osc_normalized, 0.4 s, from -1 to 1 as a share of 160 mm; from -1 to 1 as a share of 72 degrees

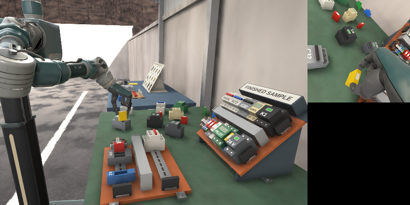R 434 -121 128, -1 0 -100, 95 32 0, 19, tips 15 22 124, 15 67 126, 7 45 63, -11 42 56, -22 42 51. Base. Camera 516 -928 390, 7 96 -27, 100 -7 0

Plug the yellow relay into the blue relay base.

[0.107, -0.714, 0.001, -0.001, -0.005, -0.053, 0.92, 0.000, 0.000, 0.000, 0.000, 0.000, 0.000, 0.000, 0.000, 0.000, 0.000, 0.000, 0.000, 0.000, 0.000, 0.000, 0.000, 0.000, 0.000]
